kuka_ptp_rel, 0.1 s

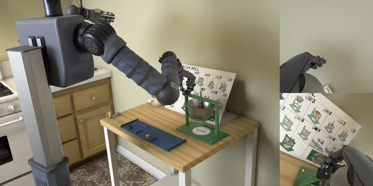R joints 22 43 -26 108 18 -84 55, 545 -323 207, 1 0 -100, 90 -43 0, 18, tips 12 31 124, 24 62 125, 6 64 125, -10 40 61, -20 39 55. L joints 56 38 -27 139 32 -91 133, 516 115 610, 59 -79 -19, -77 -62 16, 96, tips 15 12 123, 21 -106 124, 4 -106 125, -13 -107 122, -28 -104 102. Torso joints 917. Base. Camera -670 -989 693, 74 59 -33, 60 -80 -8

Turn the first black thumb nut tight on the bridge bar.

R: PTP_REL {A1 0.60, A2 -1.69, A3 -0.15, A4 -0.41, A5 -2.66, A6 -3.16, A7 3.25}
R: GRIP(3.2)
